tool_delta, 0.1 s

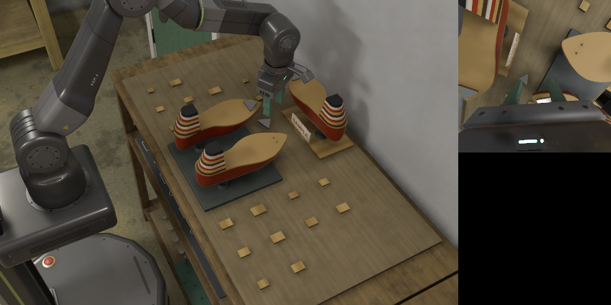R 120 928 973, 0 100 0, -56 -1 -83, 51. Base. Camera 1919, 0 76 66, 100 0 0

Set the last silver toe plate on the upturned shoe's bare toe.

R495492504500501482500 B500500500
